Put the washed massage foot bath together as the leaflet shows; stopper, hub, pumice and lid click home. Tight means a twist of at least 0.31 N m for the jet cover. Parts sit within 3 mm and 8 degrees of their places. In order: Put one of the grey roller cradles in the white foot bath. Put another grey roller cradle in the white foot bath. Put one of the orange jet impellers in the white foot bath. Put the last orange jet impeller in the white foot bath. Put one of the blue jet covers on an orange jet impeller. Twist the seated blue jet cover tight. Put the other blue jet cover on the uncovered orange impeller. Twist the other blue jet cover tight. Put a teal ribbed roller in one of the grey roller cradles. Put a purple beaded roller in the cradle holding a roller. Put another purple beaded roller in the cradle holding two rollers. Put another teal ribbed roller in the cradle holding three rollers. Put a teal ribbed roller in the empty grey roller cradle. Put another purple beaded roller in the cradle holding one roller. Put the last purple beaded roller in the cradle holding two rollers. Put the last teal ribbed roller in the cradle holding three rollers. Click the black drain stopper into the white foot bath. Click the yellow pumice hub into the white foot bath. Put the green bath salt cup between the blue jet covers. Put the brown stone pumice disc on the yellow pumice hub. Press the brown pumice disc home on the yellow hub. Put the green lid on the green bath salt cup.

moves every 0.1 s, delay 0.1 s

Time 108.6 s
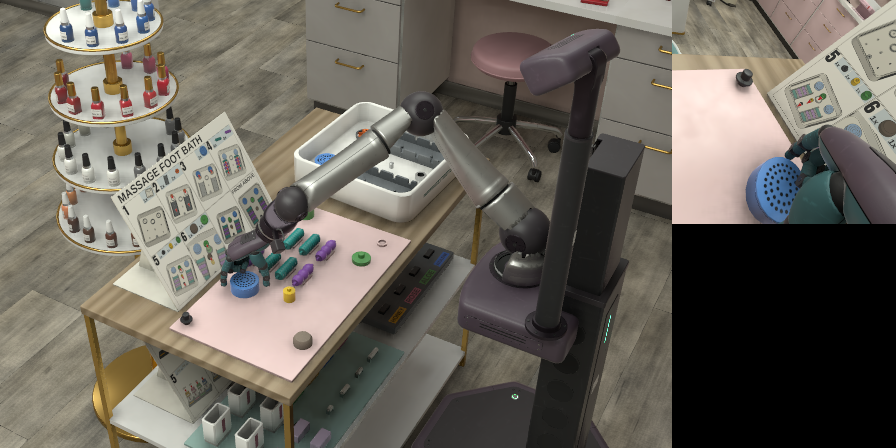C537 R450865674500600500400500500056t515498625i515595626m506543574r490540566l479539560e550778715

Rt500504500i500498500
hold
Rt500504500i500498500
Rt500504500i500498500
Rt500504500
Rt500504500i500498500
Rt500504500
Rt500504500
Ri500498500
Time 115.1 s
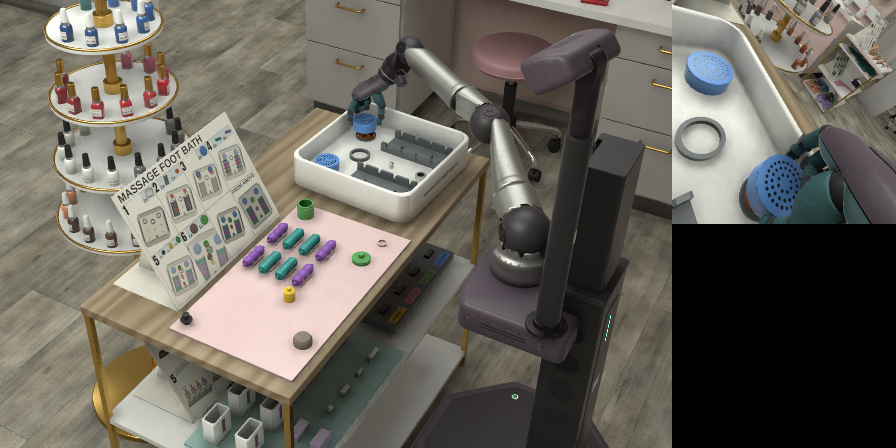C537 R523852832500600500400500499040t515512624i515588626m506545563r490543556l478542551e597813762

R503504499
R502505498
R501506498
R501506498
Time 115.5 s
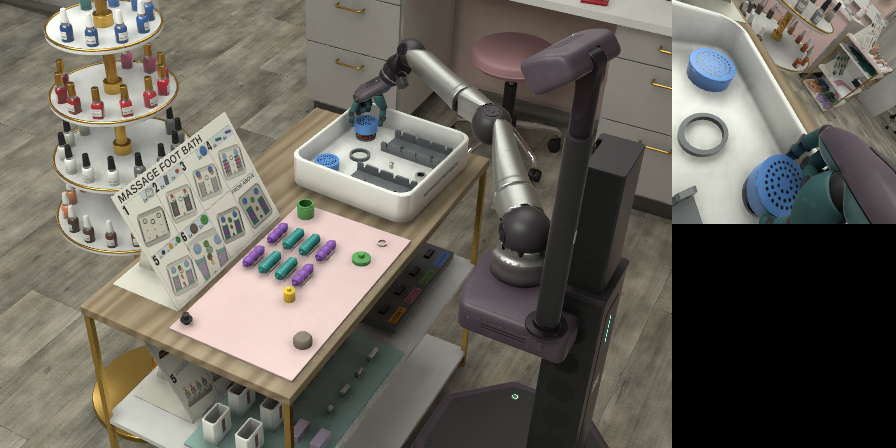C537 R524854832500600500400500499040t515512624i515588626m506545563r490543556l478542551e598814762

R501506499
R501506499
R500506499
R500506499
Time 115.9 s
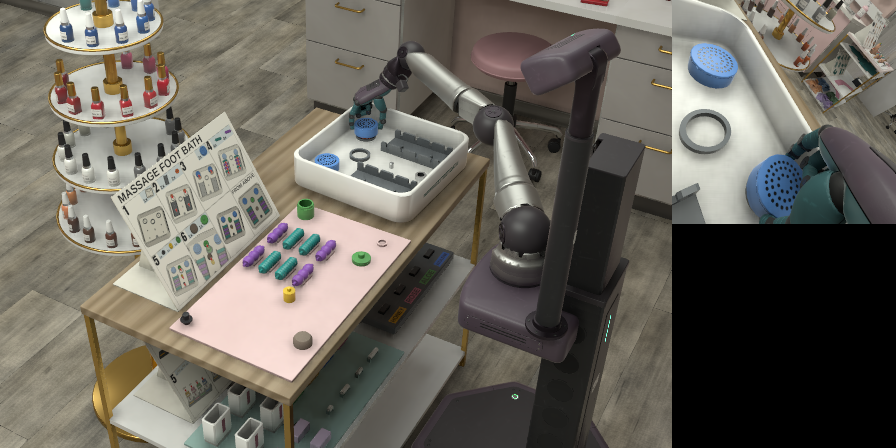C537 R524856832500600500400500499040t515512624i515588626m506545563r490543556l478542551e599815763

R500506499
hold
R500502498
hold
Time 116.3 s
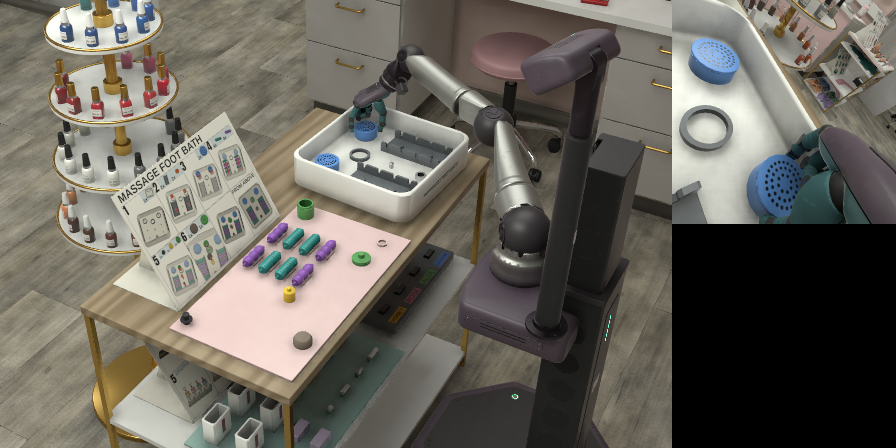C537 R524858833500600500400500499040t516512624i515588626m506545563r490543556l478542551e600815763

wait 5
R500500498
hold
hold
Rt502515499
hold
hold
R501500499500512500500
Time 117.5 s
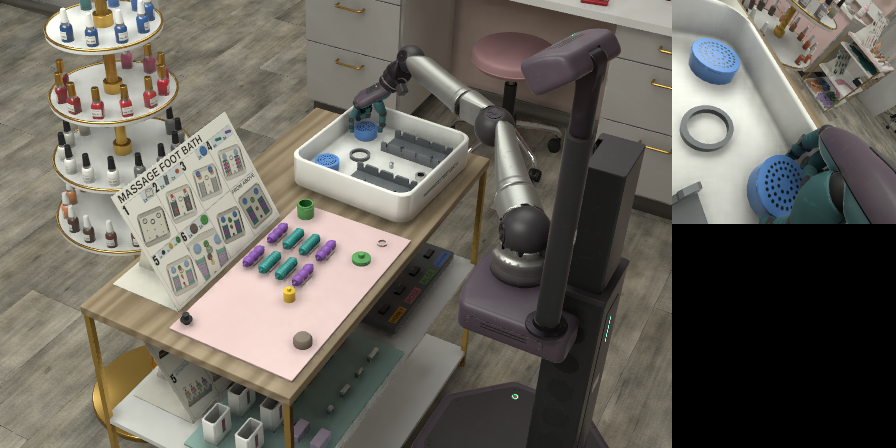C537 R524858832500600500400500499040t515512624i515588626m506545563r490543556l478542551e600816763

R501500499500525500500
R500499498500541500500
R500500498500552500500e530444484
R501500498501558501500
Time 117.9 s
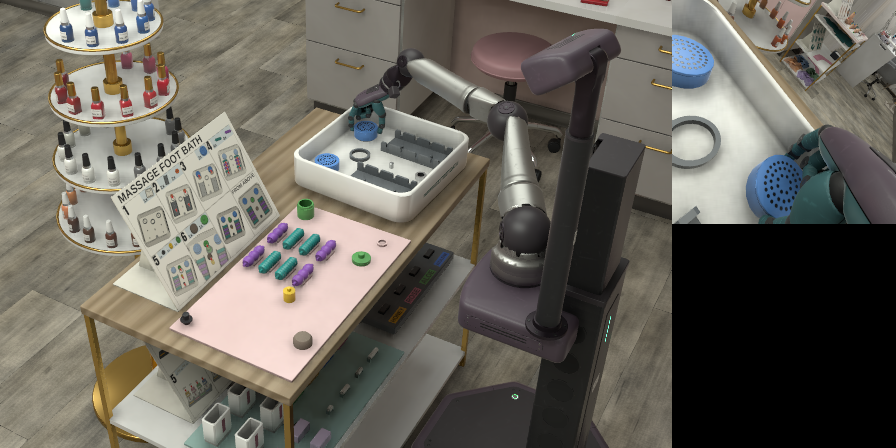C537 R524858832501600500404501528040t516511625i516587626m506545563r490543556l478542551e608811762

R501501498500560501500t502517498i500487499
R502501498500560501500
R502501499500561500500
R502500500501562500500
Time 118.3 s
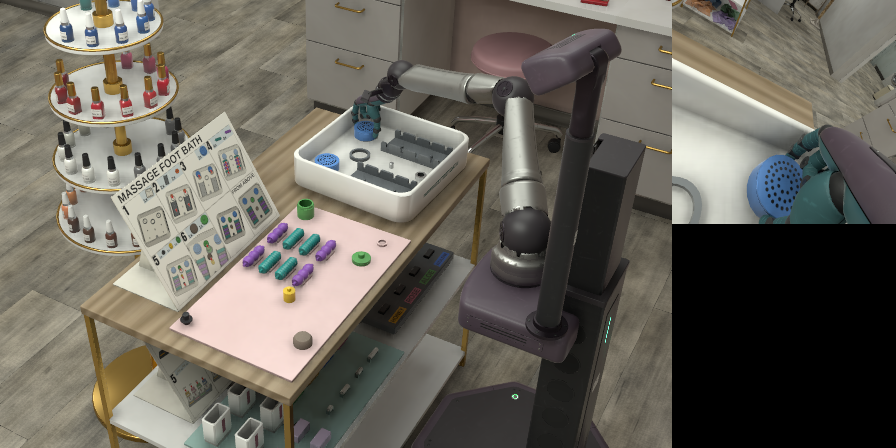C537 R524859832500600499440501580040t516512624i515588625m506545563r490543556l478542551e608790754

R502499501501566500500e434479471
R502499501501569499500
R502499501502572499500t500514499i500484500
R501499501502571498500e433539496
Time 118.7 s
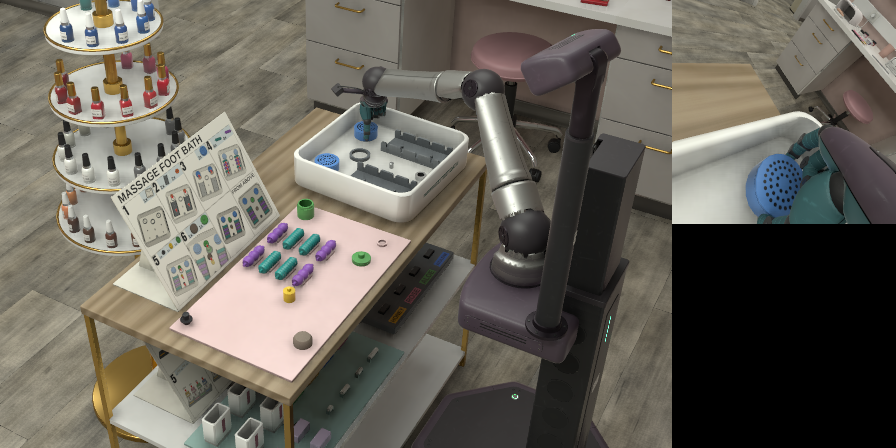C537 R524859832499600498507502600040t518511624i515587625m506545563r490543556l478542551e588780745

R501499500501563498500t499516498i500487500
R502499499501551498500
R502499498500534499500
Ri501491500
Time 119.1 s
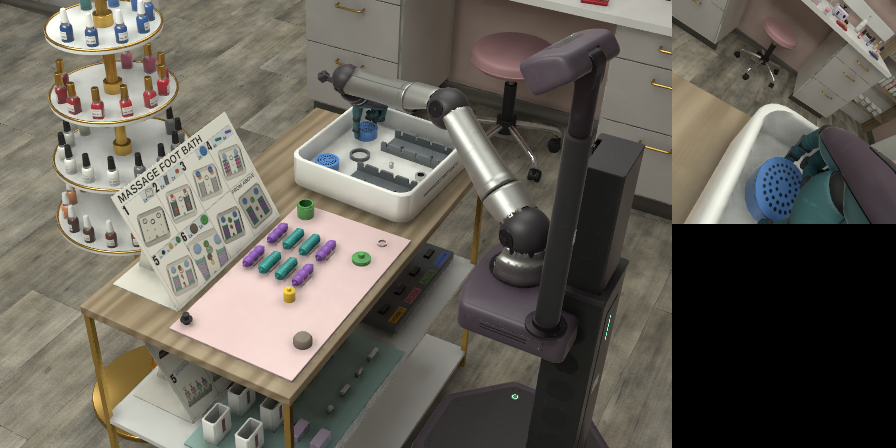C537 R524859833499600500567500574042t516508624i515584626m506545563r490543556l478542551e569792745

hold
hold
hold
hold
